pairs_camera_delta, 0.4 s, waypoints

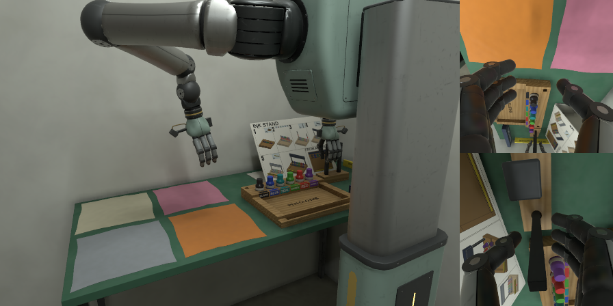R 437 20 1307, 3 97 25, 35 23 -91, 39, tips 0 -29 145, 23 28 147, 0 28 147, -23 28 147. L -89 16 1014, 19 93 33, -41 -22 88, 54, tips 0 37 145, 23 -35 147, 0 -35 146, -23 -35 146. Base. Camera 490, -3 -96 -26

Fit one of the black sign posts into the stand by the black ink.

R: position x=-1 y=+1 z=+0 rotation rx=+0.1 ry=+0.0 rz=+0.0 grip=-9 thumb thumb_x=+0 thumb_y=+5 thumb_z=+0 index index_x=+0 index_y=-5 index_z=+0 middle middle_x=+0 middle_y=-5 middle_z=+0 ring ring_x=+0 ring_y=-5 ring_z=+0 | L: position x=+0 y=+0 z=+0 grip=-1 thumb thumb_x=+0 thumb_y=+0 thumb_z=+0 index index_x=+0 index_y=+0 index_z=+0 middle middle_x=+0 middle_y=+0 middle_z=+0 ring ring_x=+0 ring_y=+0 ring_z=+0 | base forward=+0 left=+0 turn_left=+0.0
